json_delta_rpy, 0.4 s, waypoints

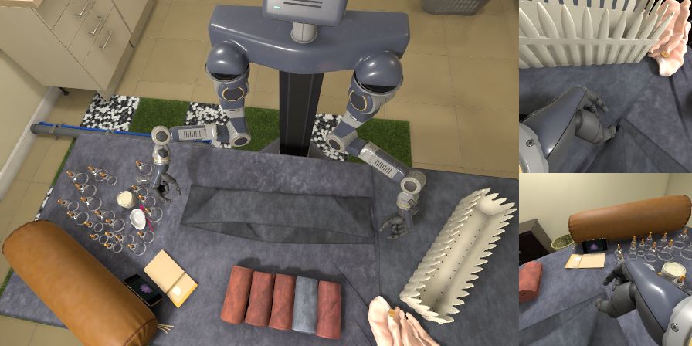R 383 -431 154, 43 55 -71, 74 -67 -6, 17, tips 15 24 124, 15 69 125, 6 44 74, -10 40 66, -22 39 60. L 379 398 32, 40 -58 -71, -44 -80 40, 17, tips 15 -24 124, 15 -70 125, 6 -44 74, -10 -40 66, -22 -39 59. Camera 653 18 1135, -38 -13 -92, -16 99 -7

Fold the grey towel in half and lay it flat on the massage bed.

{"right": {"position": {"x": 0.3, "y": 0.8, "z": 0.6}, "rotation": {"roll": 0.1, "pitch": -0.2, "yaw": 0.2}, "thumb": {"thumb_x": 0.1, "thumb_y": -1.0, "thumb_z": 0.5}, "index": {"index_x": -0.6, "index_y": 0.2, "index_z": -0.4}, "middle": {"middle_x": -0.1, "middle_y": 0.1, "middle_z": -0.3}, "ring": {"ring_x": 0.0, "ring_y": 0.0, "ring_z": 0.2}, "little": {"little_x": 0.3, "little_y": -0.6, "little_z": -0.8}}, "left": {"position": {"x": -12.9, "y": -62.9, "z": 0.4}, "thumb": {"thumb_x": 0.0, "thumb_y": -0.1, "thumb_z": 0.0}, "index": {"index_x": -0.4, "index_y": 0.6, "index_z": -0.1}, "middle": {"middle_x": -0.1, "middle_y": 0.0, "middle_z": -0.5}, "ring": {"ring_x": 0.0, "ring_y": 0.7, "ring_z": -0.4}, "little": {"little_x": 0.6, "little_y": -0.1, "little_z": -0.2}}}
